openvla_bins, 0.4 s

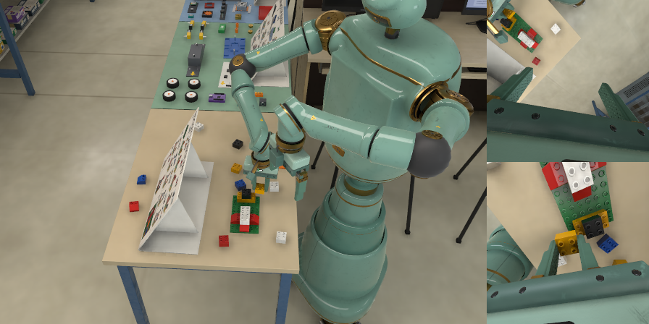R 58 85 1536, -1 71 71, -98 -14 13, 31. L 109 46 1149, -1 72 70, 47 62 -63, 110. Base. Camera 1213, 0 -71 -70

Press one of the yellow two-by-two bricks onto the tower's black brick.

96 127 132 128 110 111 45 128 128 128 128 128 128 255 128 128 128
